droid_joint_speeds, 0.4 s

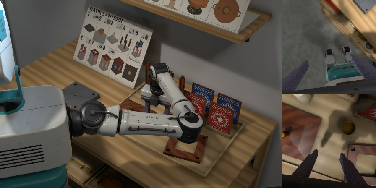R joints 123 108 -121 111 -98 94 -137, 291 -532 880, 1 0 -100, -61 -79 -1, 68. L joints 150 32 -100 106 -35 99 -107, 284 112 1211, 0 0 -100, 0 -100 0, 128. Torso joints 347. Base. Camera -885 -145 1991, 76 -21 -61, -25 -97 1

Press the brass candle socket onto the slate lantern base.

[-0.01, -0.15, 0.08, -0.35, 0.08, 0.02, -0.23, 0.47, 0.00, 0.00, 0.00, 0.00, 0.00, 0.00, 0.00, 0.00, 0.000, 0.000, 0.000, 0.000]
